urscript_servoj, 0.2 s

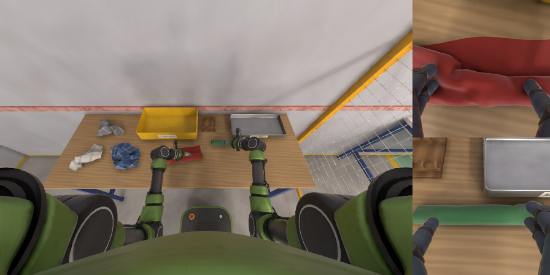R joints 5 -5 105 44 -74 62, 569 -182 100, 64 -1 -77, 7 -99 7, 118, tips 0 -68 146, 12 67 147, -12 67 147. L joints 2 -10 104 38 -75 82, 487 178 35, 36 7 -93, 10 -99 -4, 118, tips 0 68 145, 12 -67 147, -12 -67 146. Torso joints 740. Base. Head 0 58. Camera 102 0 881, 53 0 -85, 0 -100 0
servoj([0.0849, -0.0834, 1.8260, 0.7703, -1.2897, 1.0841]) # right
rq_move(17) # right
set_thumb([0.000, -0.068, 0.146]) # right
set_index([0.012, 0.067, 0.147]) # right
set_middle([-0.012, 0.067, 0.147]) # right
servoj([0.0353, -0.1719, 1.8229, 0.6649, -1.3061, 1.4251]) # left
rq_move(17) # left
set_thumb([0.000, 0.068, 0.145]) # left
set_index([0.012, -0.067, 0.147]) # left
set_middle([-0.012, -0.067, 0.146]) # left
set_torso([0.740])
set_base([0.000, 0.000, 0.0000])
set_head([-0.0008, 1.0136])

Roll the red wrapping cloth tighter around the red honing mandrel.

set_index([0.012, 0.067, 0.146]) # right
servoj([0.0362, -0.1931, 1.8493, 0.6644, -1.3113, 1.4280]) # left
rq_move(18) # left
set_thumb([0.000, 0.068, 0.146]) # left
set_index([0.012, -0.066, 0.147]) # left
set_middle([-0.012, -0.067, 0.147]) # left
